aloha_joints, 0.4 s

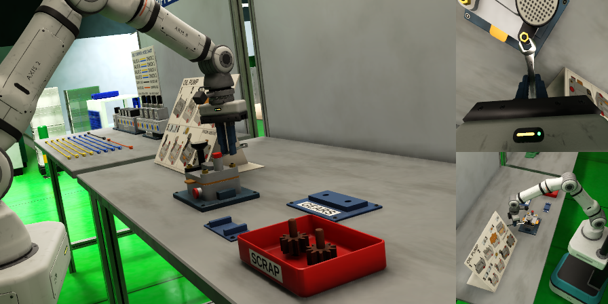R joints -31 35 87 0 57 -19, 569 310 84, 0 0 -100, -77 64 0, 13. Torso joints 442. Camera 355 -971 301, 16 97 -17, 97 -18 -13
[-0.546, 0.619, 1.521, 0.002, 0.996, -0.337, 0.12, 0.442]

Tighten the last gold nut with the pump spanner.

[-0.515, 0.627, 1.507, 0.006, 1.001, -0.156, 0.00, 0.442]
